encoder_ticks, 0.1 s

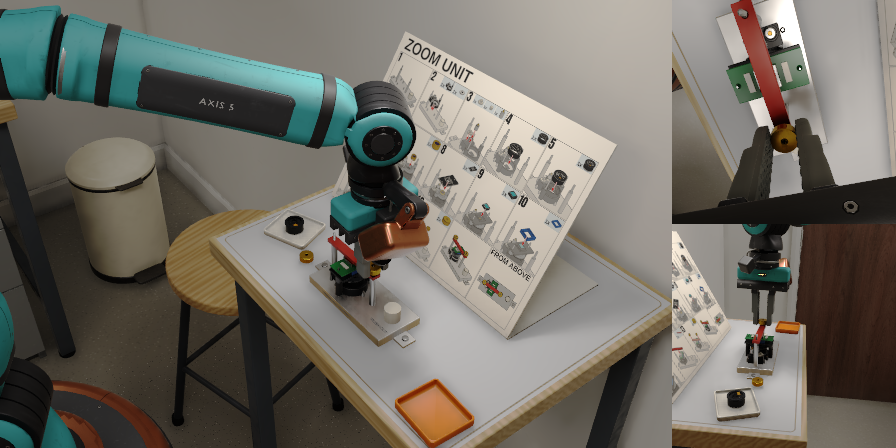R joints 38 -1 109 0 73 63, 510 -352 89, 0 0 -100, 98 -19 0, 20. Camera -96 -921 814, 54 57 -62, 72 -69 -1
2482,2034,3283,2048,2876,2764,20

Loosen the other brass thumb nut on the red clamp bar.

2481,2034,3283,2047,2871,2332,0
